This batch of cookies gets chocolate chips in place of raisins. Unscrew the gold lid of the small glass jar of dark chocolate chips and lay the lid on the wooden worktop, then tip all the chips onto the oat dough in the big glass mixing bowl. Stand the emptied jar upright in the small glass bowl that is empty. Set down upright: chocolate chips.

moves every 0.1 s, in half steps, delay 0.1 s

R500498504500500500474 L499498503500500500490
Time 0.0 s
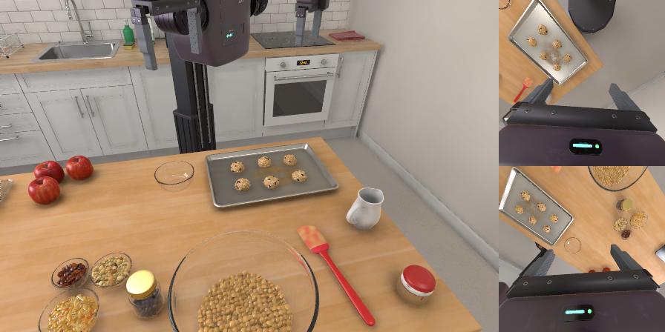C537 R465543388500600500447500415110e424478454 L542555476500600500553500585110e521473559

R499502498499500498500 L496502500496496502500
R500510487496498497500e503502496 L492510493492492506500
R503524467490496494500e494510488 L484520477485484514500
R508538444486496489500 L474534462474474524500
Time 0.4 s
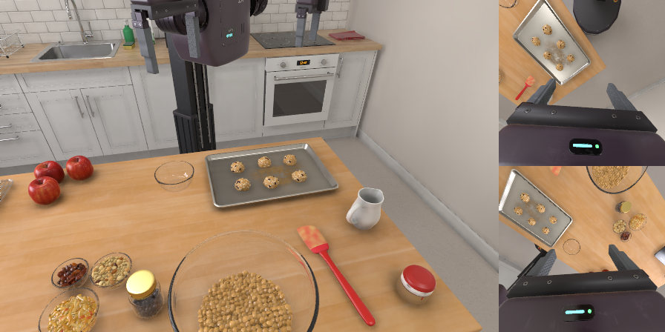C537 R465545386502600498448499414096e424478454 L541556474497600496549505587100e523473559

R509550426484496486500 L467544449466464531500
R508558415481494485500 L462550439462458535500
R503566413480498483500 L459552433460456541500
R497570416480506483500 L457552434462456544500
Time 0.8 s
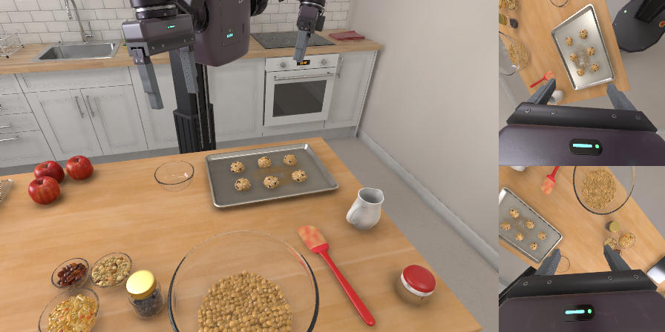C537 R467557368512598486451494413084e419486446 L534567461478592467518537591100e543482562

R489574422483514484500 L457554437465458549500
R482578429487520484500 L457556437469462554500
R476582436489526483500 L458558436474464558500
R470586441490530485500 L462560434475466560500
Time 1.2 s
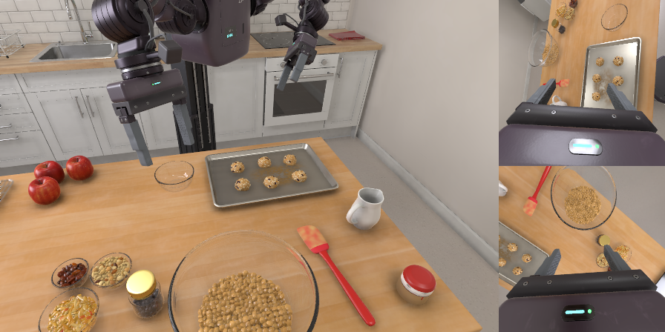C537 R464574351522594474440492420084e412499436 L524579446462569438472555579100e562502562

R466590450492532488500 L460562435477468561500
R460592457495532489500 L459564438481472564500
R455594465495534489500 L460566440483478567500
R452596473495534489500 L460568440486482570500
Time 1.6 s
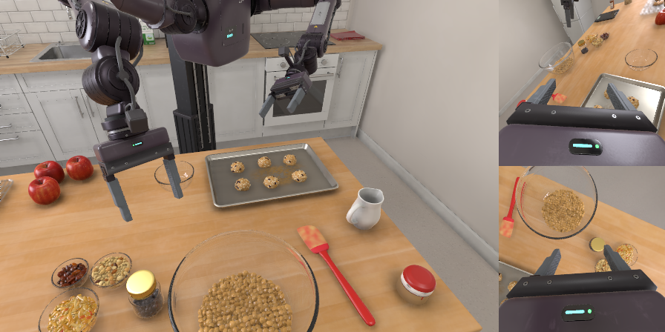C537 R457595339523591464422495437084e407514431 L516594430452537420431541560100e570533555

R456588480497532490500 L463566445489486566500
R460580487498530492500e506536486 L468558451488488560500
R466560495498522496500 L476544465490490546500
R476538501499514498500 L483528480492494529500
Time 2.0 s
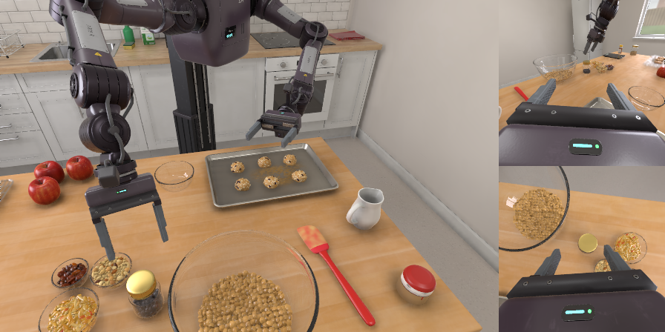C537 R448615334519589458409500458084e405524429 L509608418451507413414508550100e560567548

R487516502497508499500 L491512491496498513500
L496504500498498505500
R499498507500500500500
L499498503500500500500
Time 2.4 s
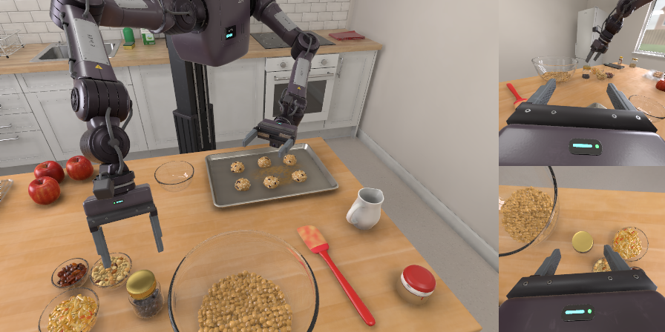C537 R445619333518588456407500462084e405526428 L508611416452500412412500548100e553577546

hold
hold
R498496505 L497496504
R497494508 L498494505
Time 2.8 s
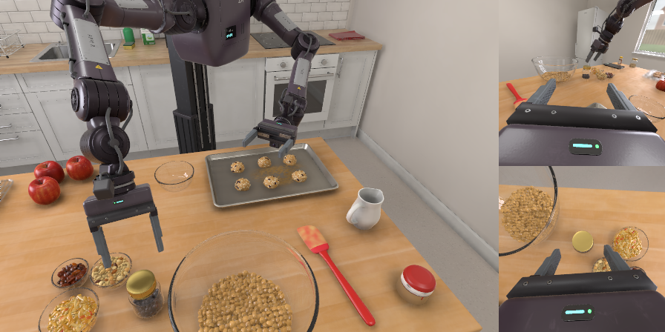C537 R445619333518588457408500462084e405526428 L508611415452500412412500548100e553577545

hold
L498496505
R498496505
hold
R498498505500500500492
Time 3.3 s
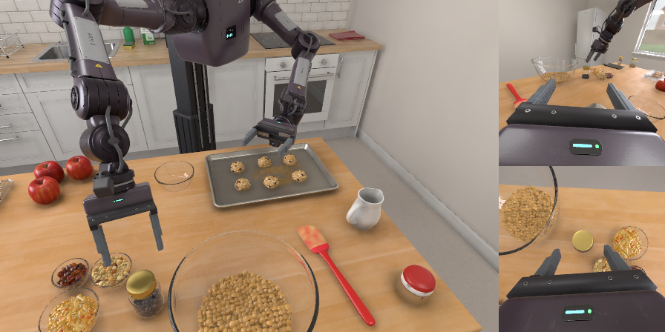C537 R445618334518588457408500462084e405525428 L507610416452500412412500548100e554576546

R499502503
R500506500
R502516495
R505528488
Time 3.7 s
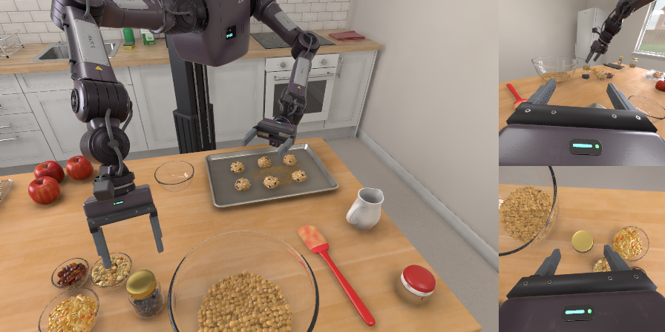C537 R445620333518588457408500462081e405527428 L507610416452500412412500548100e554576546

R504538482
R504542482
R504536487
R503526492
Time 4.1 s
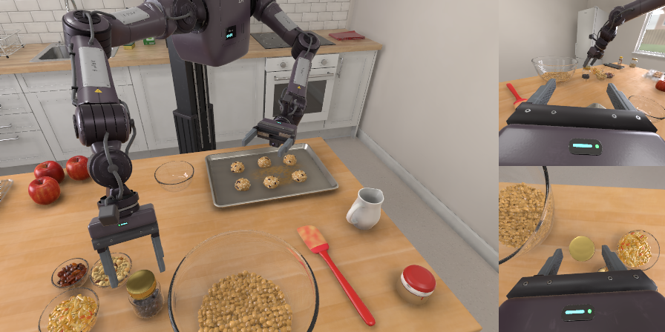C537 R447629328518589457408500462076e408540425 L507610416452500412412500548100e554576546

R501516497
R501508502
hold
hold
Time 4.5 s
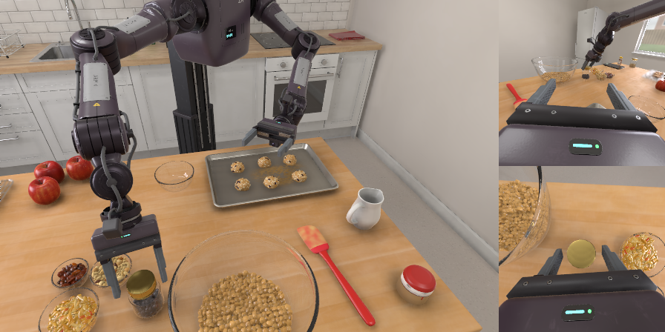C537 R448633326518589457408500462076e410549424 L507610416452500412412500548100e554576546

R498496505498502501460
R498496505500502500460
R497496508499500498460
R499496507
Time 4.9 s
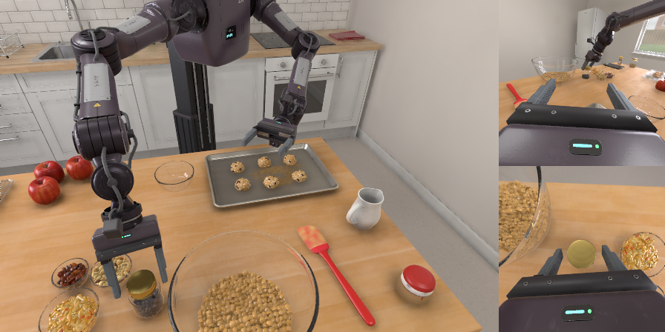C537 R448633326518589457407500463076e411549424 L507610416452500412412500548100e554576546

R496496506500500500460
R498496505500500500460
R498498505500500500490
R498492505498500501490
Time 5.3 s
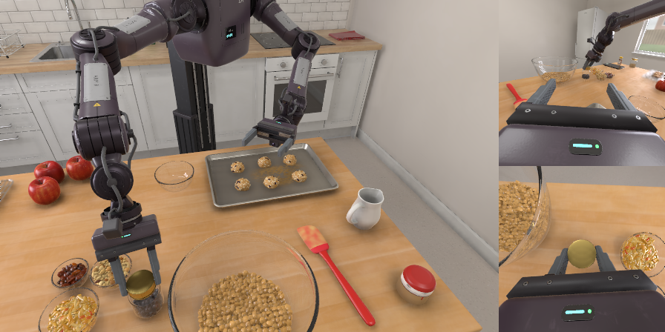C537 R448633326518588457407500462051e410549424 L507610416452500412412500548100e554576546

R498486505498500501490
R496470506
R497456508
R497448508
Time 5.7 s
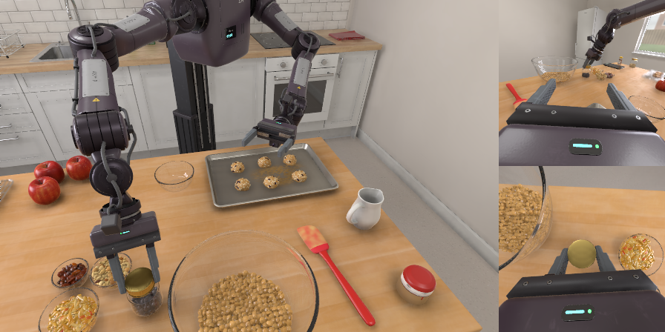C537 R448629326517588457407500462051e410547425 L507610416452500412412500548100e554576546

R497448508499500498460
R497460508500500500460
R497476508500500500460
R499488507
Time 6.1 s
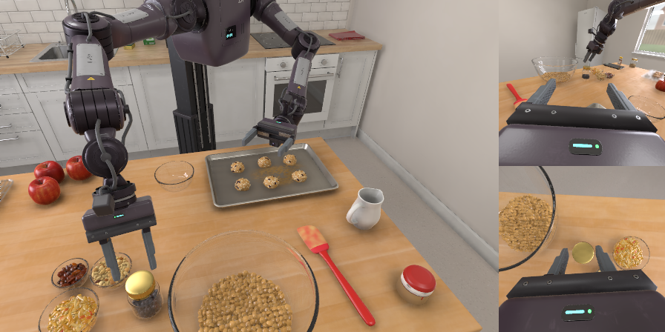C537 R448620326517588456407500462045e408541425 L507610416452500412412500548100e554576546

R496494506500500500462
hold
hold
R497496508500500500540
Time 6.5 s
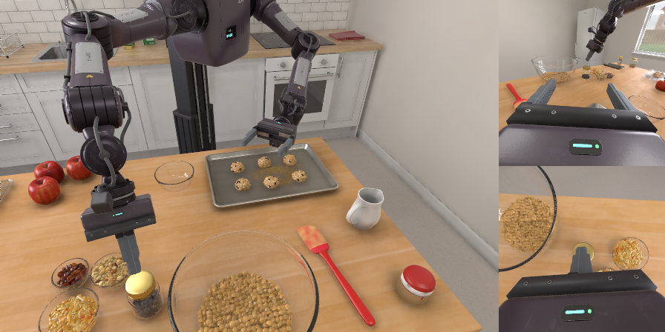C537 R448619326518588457407500462000e408541425 L507610416452500412412500548100e554576546

R497496508500500500540
R497498508500500500540
R497498508500500500540
R499496507497500499540
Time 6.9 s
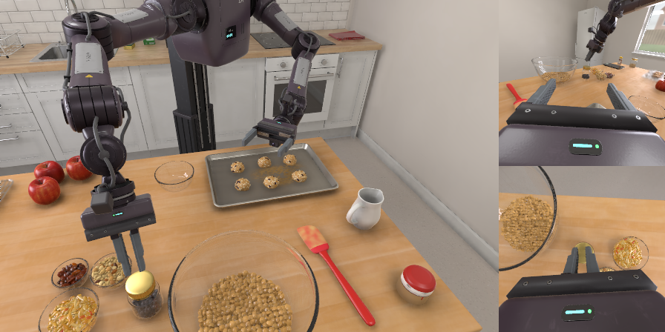C537 R448619326517589457407500462021e408541425 L507610416452500412412500548100e554576546

R499496507497500499540
R497496508500500500534
hold
hold
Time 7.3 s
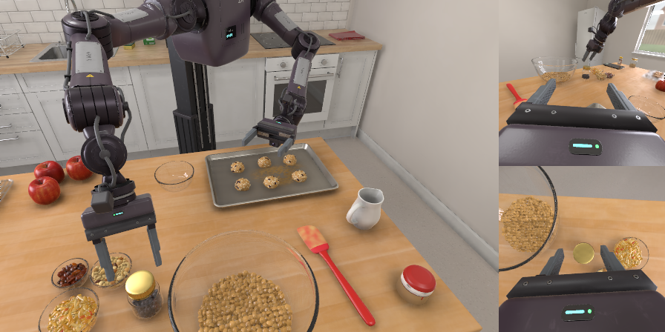C537 R448619326518588456407500462076e408540425 L507610416452500412412500548100e554576546

hold
hold
R496502509
R495508512
R493518513
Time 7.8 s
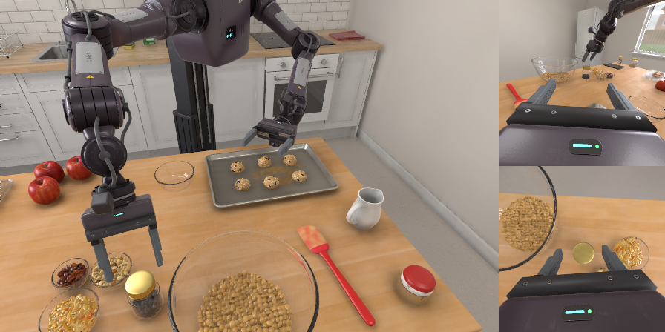C537 R448620326518588457407500462076e408541425 L507610416452500412412500548100e554576546

R493526513
R495534512
R496538509
R497534504
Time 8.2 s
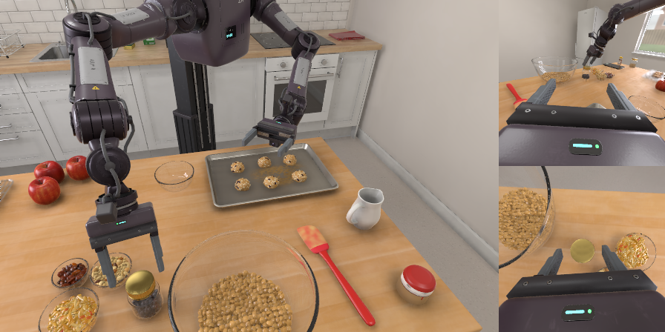C537 R447627327518588457407500462076e408541425 L507610416452500412412500548100e554576546

R500526500
R501516502
R500508504
hold
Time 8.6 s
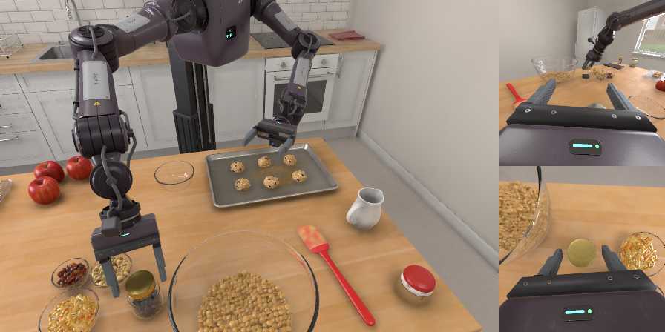C537 R447633326518588457407500462076e410548425 L507610416452500412412500548100e554576546

hold
R498496505500500500460
R498498505500500500460
R499498507500500500460
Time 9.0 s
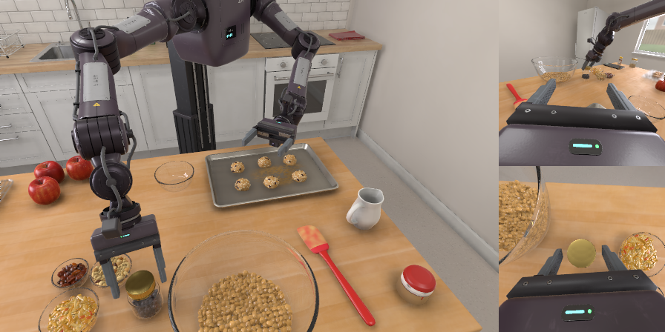C537 R447633326518588457407500462076e410549424 L507610416452500412412500548100e554576546

R499496507500500500460
R496496506500500500460
R496496506498500501490
R496494506498500501490
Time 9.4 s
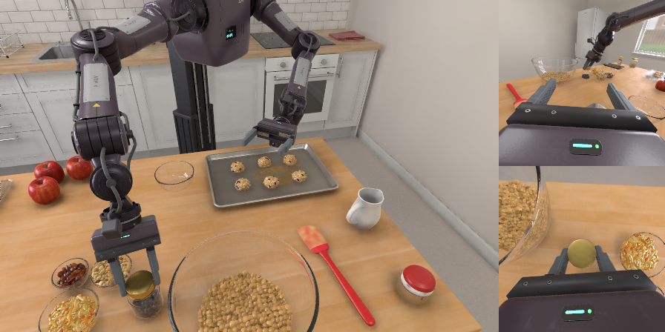C537 R447633326518589457407500462050e410549424 L507610416452500412412500548100e554576546

R498490505500500500490
R498484505
R499472507
R497456508
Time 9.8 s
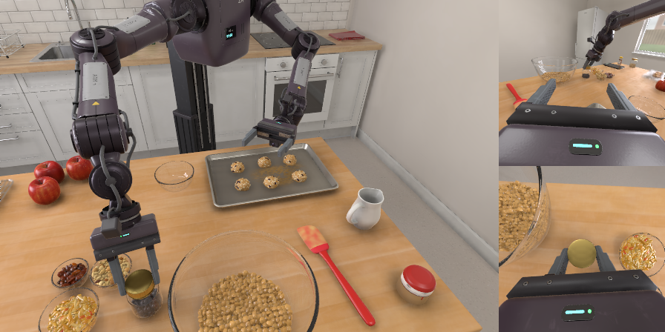C537 R447631326517589457407500462050e410549424 L507610416452500412412500548100e554576546

R497448508
R497448508
R497458508
R497472508
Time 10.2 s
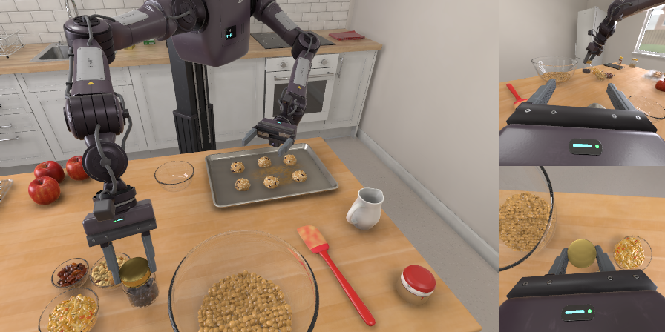C537 R447621326517589457407500462050e409543425 L507610416452500412412500548100e554576546

R496484506
hold
R499496507
hold
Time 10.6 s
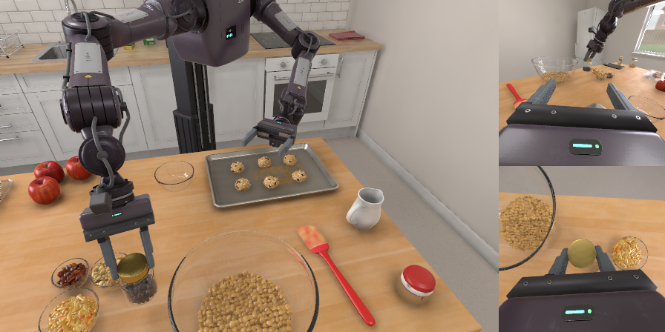C537 R447619326517589457407500462050e408541425 L507610416452500412412500548100e554576546

hold
hold
R496496509
R497496511
hold
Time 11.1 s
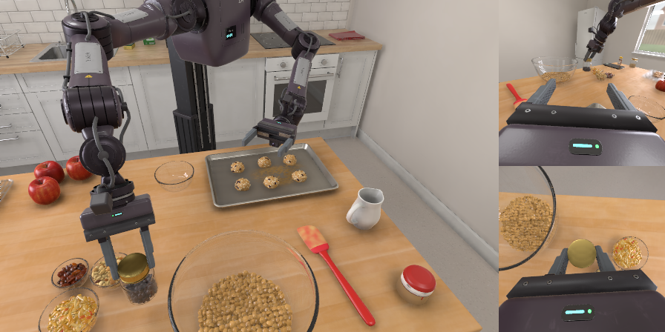C537 R447619326517589457407500462050e408541425 L507610416452500412412500548100e554576546

hold
R504488516497494499500
R512482528497488499500
R526474547500478500500
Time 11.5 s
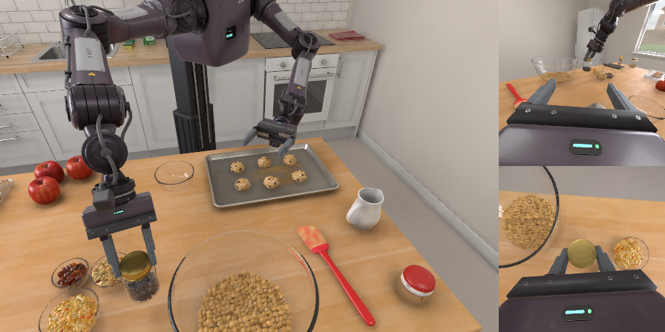C537 R448618328519588457409500459050e407538425 L507610416452500412412500548100e554576546

R542466564500466500500
R553458576500458500500
R557456585500452500500
R559454589499450498500
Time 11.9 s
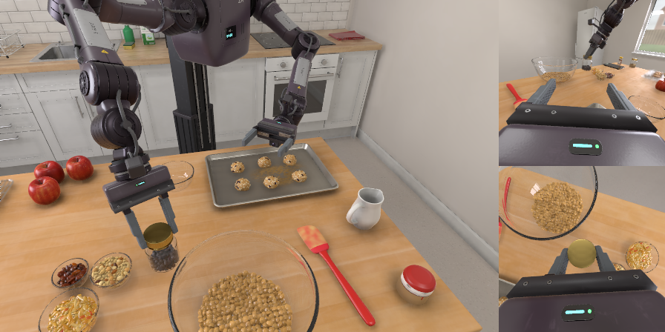C537 R458611341529588464423499436050e404523429 L507610416452500412412500548100e554576546

R561454588499448498500
R562460590500448500500
R562466592500448500500e506474508
R562474592500448500500e509478504
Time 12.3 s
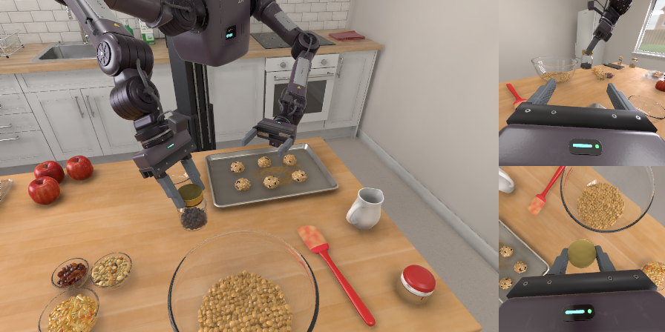C537 R472603361542588478453500412050e401513435 L507610416452500412412500548100e554576546

R562480592500446500500e511486499
R563482593500446500500e513492495
R562486594500448500500e518494491
R559486593500448500500e520496487
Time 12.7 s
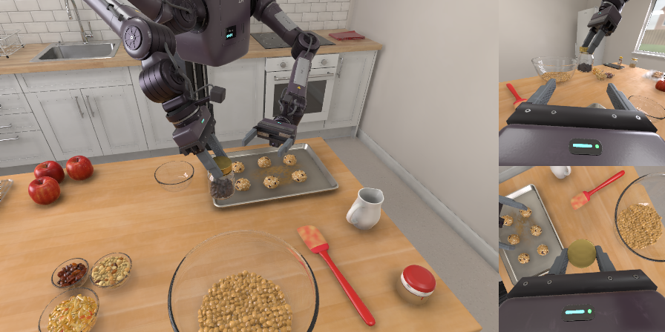C537 R486599381547588496492499400050e403508437 L507610416452500412412500548100e554576546

R558486592500448500500e526496485
R552488584500454500500e528498484
R543490570500460500500e528498484
R528492551501472497500e525498487
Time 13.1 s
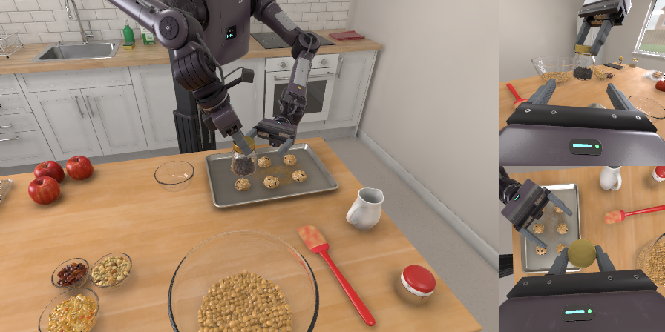C537 R498597399544589513529499404050e408506434 L507610416452500412412500548100e554576546

R516494532501484497500e516500492
R509494522500492500500e510502493
R507496519e508504494
R510498524e504504495
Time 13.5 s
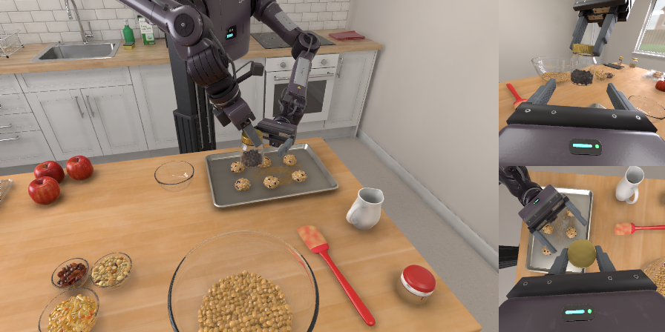C537 R502596406543588519540500408050e410506433 L507610416452500412412500548100e554576545

R516496535e504504495
R521496545e505504493
R523498549e507506492
R521498545e505506493
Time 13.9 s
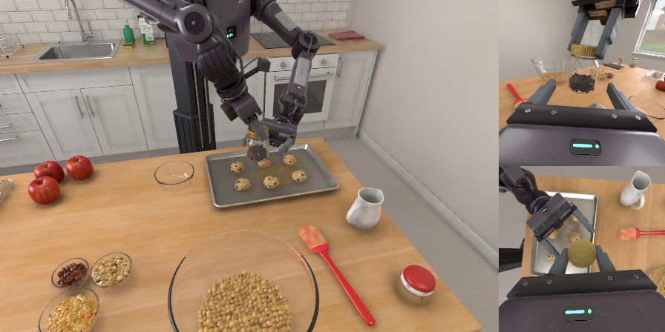C537 R507596413543589518540500408050e411506432 L508610416452500412412500548100e554576546

R517496538e508504494
R512496528
R507498519 L499498503500500500460
L499498503500500500460
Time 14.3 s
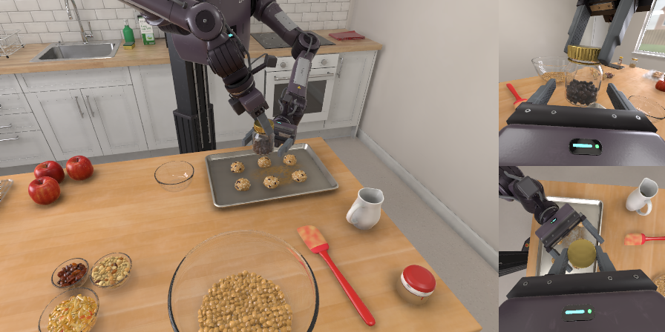C537 R510596420543588518540500408050e412507432 L507610416452500412412500548100e553576545

R498496505 L497498504500500500460
hold
L500498504500500500460
L500496504500500500460
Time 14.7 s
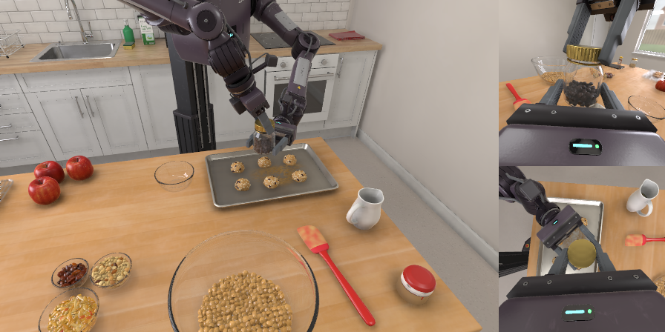C537 R511596421543588518540500408050e412507431 L507610416452500412412500548064e553576545

L500496504500500500460
L499498503498500501490
L499498503498500501490
L500498504500500500490
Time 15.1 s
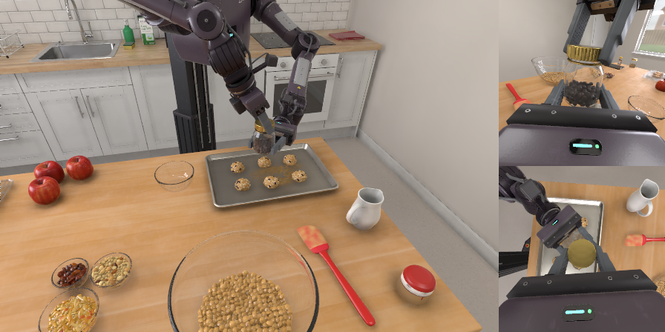C537 R511596421543589518540500408050e412507431 L507610416452500412412500548060e553576545

hold
hold
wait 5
R497498499
L501496506
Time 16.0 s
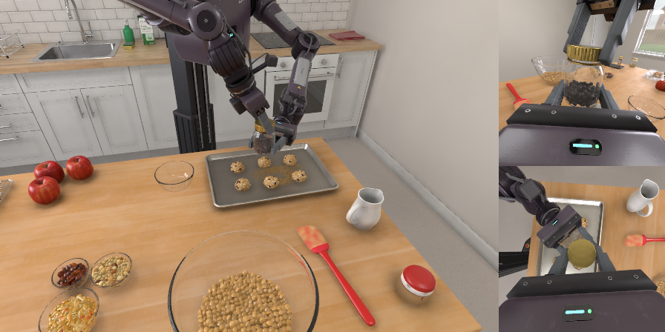C537 R511596421543588519540500408050e412507431 L507610416452500412412500548059e553576545

L501496506
hold
hold
R497498499497500499529
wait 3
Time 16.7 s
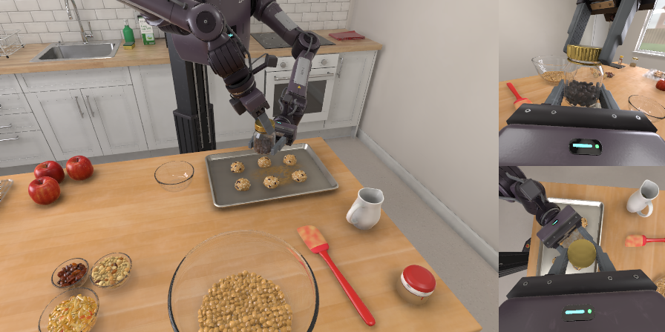C537 R511596420543588519540500409050e412508431 L508610416452501412412500548059e554576545

hold
hold
hold
hold
R497498504501502502500
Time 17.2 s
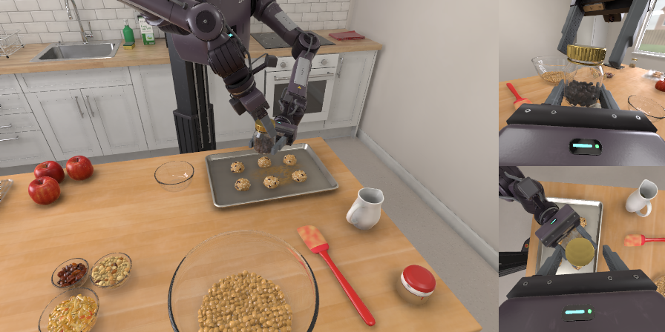C537 R511596420543588518540499408079e412507431 L508610416452500412412500548059e554576546

R497498504500508504500
R499496503497518508500
R500494504495530516500
R497492504496542522500
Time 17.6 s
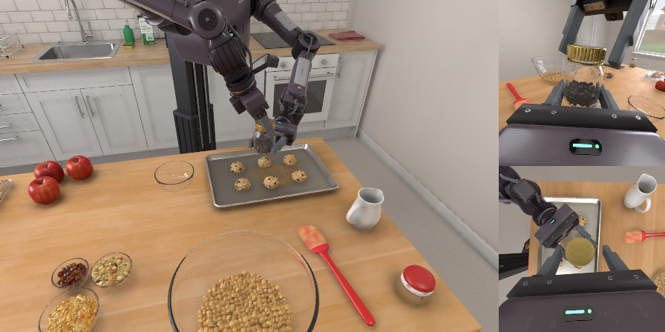C537 R511596420541590515534500406079e413507431 L508610416452500412412500548059e554576546

R497492504496554527500
R496494502498560530500e577448506
R496498502501562533500
R497498504505560531500
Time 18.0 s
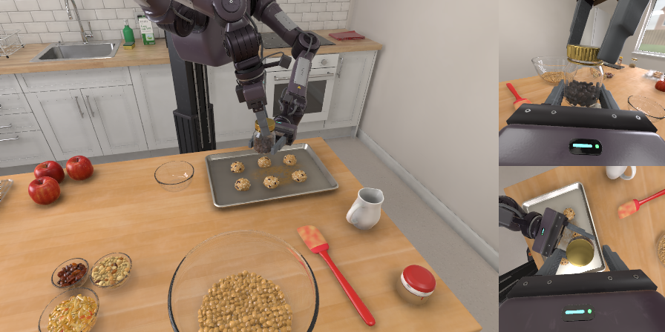C537 R510595420525597499495500400079e424498432 L508610416452500412412500548059e554576546

R498500505506552526500
R497500504507540519500e554500492
R497500504506526512500e534512487
R497498504504514507460
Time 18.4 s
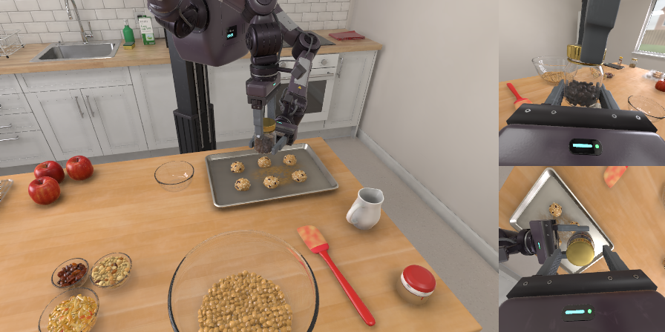C537 R510595420504600498457500410079e439493432 L508610416452500412412500548059e554576546

R497498504499506503460
R498498505498502501460
R500498504500500500500
R499498503500500500460
